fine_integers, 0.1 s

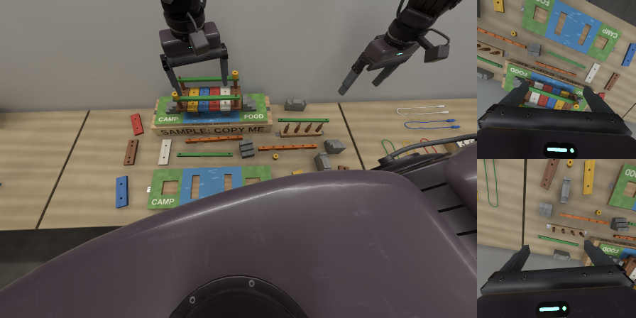R 376 -491 306, 0 1 -100, 0 100 1, 110. L 470 -41 352, 0 1 -100, 0 100 1, 110. Base. Head -18 65. Camera 112 -26 647, 40 -12 -91, -31 -95 0
37552,-49099,30632,-34,-31387,-97,11000,47004,-4145,35231,-24,-31391,-95,11000,0,0,0,-3138,11388

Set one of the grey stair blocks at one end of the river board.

37525,-48794,30810,-20,-31393,-35,11000,46998,-3808,35283,-10,-31396,-31,11000,-73,-3259,16,-3137,11389
